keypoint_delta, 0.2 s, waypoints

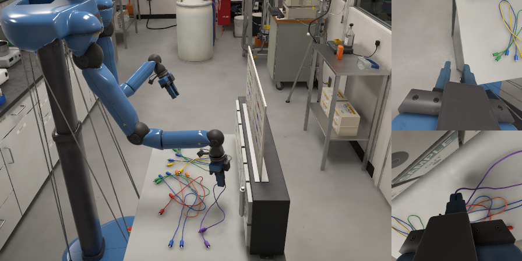R 84 996 1309, 12 99 -2, -42 4 -91, 2. L -141 872 1976, 47 87 -17, -34 0 -94, 28. Base. Camera 1094, -1 49 87, 100 3 0

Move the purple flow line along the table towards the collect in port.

R507575564520497499528497506 L501500499 B500500500
